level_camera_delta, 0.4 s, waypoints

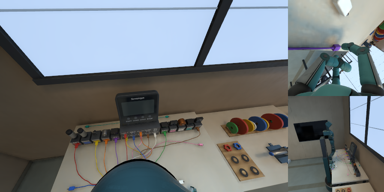R 304 825 -32, 66 73 20, 69 -69 21, 38, tips 0 30 106, 22 13 153, -22 13 153. Base. Head -8 45. Camera 849, 0 71 70, 100 0 0

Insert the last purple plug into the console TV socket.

R500515500500499500501t500500500i500500500m500500500 B500500501
